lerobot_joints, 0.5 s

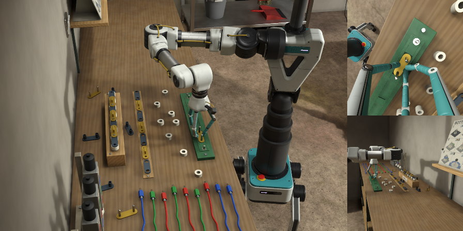R joints 63 93 -55 123 -87 91 -75, 354 -387 31, 0 0 -100, 25 -97 0, 9, tips 0 -21 199, 4 4 199, -4 4 199. Torso joints 276. Base. Camera 1722 -352 1185, -79 -8 -61, -10 100 0
{"j1.pos": 62.5, "j2.pos": 93.5, "j3.pos": -54.7, "j4.pos": 122.6, "j5.pos": -87.4, "j6.pos": 91.1, "j7.pos": -74.5, "grip.pos": 5, "thumb_x.pos": 0.0, "thumb_y.pos": -21.3, "thumb_z.pos": 199.1, "index_x.pos": 4.1, "index_y.pos": 4.3, "index_z.pos": 199.2, "middle_x.pos": -4.0, "middle_y.pos": 4.3, "middle_z.pos": 199.3, "t1.pos": 276.4, "forward.pos": 0.0, "left.pos": 0.0, "turn_left.pos": 0.0}

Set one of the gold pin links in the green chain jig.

{"j1.pos": 62.5, "j2.pos": 93.5, "j3.pos": -54.7, "j4.pos": 122.6, "j5.pos": -87.4, "j6.pos": 91.1, "j7.pos": -74.5, "grip.pos": 25, "thumb_x.pos": 0.0, "thumb_y.pos": -28.8, "thumb_z.pos": 199.7, "index_x.pos": 26.0, "index_y.pos": 14.2, "index_z.pos": 199.2, "middle_x.pos": -25.0, "middle_y.pos": 14.2, "middle_z.pos": 199.3, "t1.pos": 276.4, "forward.pos": -0.1, "left.pos": 0.0, "turn_left.pos": 0.0}
